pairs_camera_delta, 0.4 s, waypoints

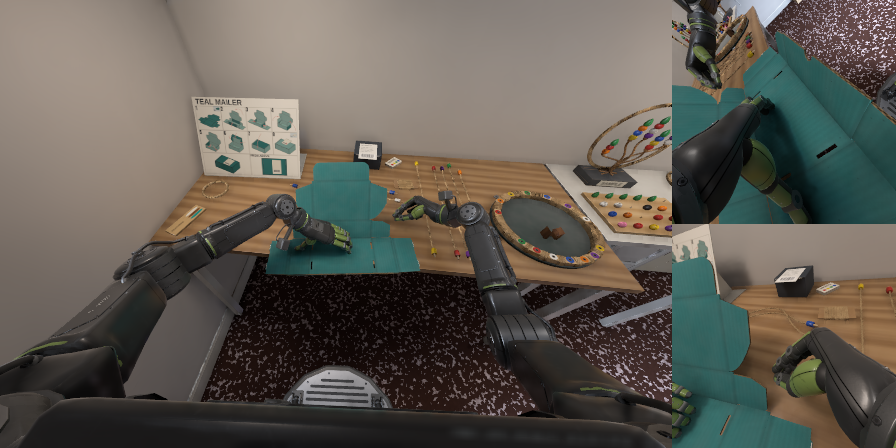R 207 -25 749, -75 41 53, 3 -76 64, 0, tips 15 41 124, 23 50 125, 6 50 125, -10 40 62, -21 39 56. L -41 90 729, 0 63 78, -100 -2 2, 96, tips 15 36 106, 21 -130 107, 4 -130 109, -12 -131 104, -31 -125 83. Base. Head 2 50. Camera 1417, 0 -64 -77

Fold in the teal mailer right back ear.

R: position x=-32 y=+11 z=+31 rotation rx=+0.0 ry=+0.3 rz=-0.1 thumb thumb_x=+0 thumb_y=+4 thumb_z=-1 index index_x=+0 index_y=-2 index_z=-1 middle middle_x=+0 middle_y=-1 middle_z=-1 ring ring_x=+0 ring_y=+0 ring_z=-1 little little_x=+0 little_y=+0 little_z=+0 | L: position x=-4 y=+9 z=+6 rotation rx=-0.6 ry=-2.1 rz=+2.2 thumb thumb_x=+1 thumb_y=-1 thumb_z=+0 index index_x=+0 index_y=+0 index_z=+0 middle middle_x=+0 middle_y=+10 middle_z=+6 ring ring_x=+0 ring_y=+0 ring_z=+0 little little_x=+0 little_y=+0 little_z=+0 | base forward=+0 left=+0 turn_left=+0.0
